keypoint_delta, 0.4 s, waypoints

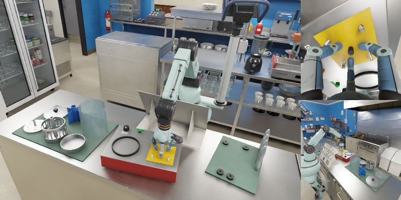R 81 745 779, -1 100 1, -92 -1 -38, 42, tips 0 -30 146, 25 14 146, -25 14 147. Base. Camera 852, 2 50 86, 100 -3 0

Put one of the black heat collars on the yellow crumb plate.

R500496500505500502495500498t500498500i503502500m497502500 B500500500
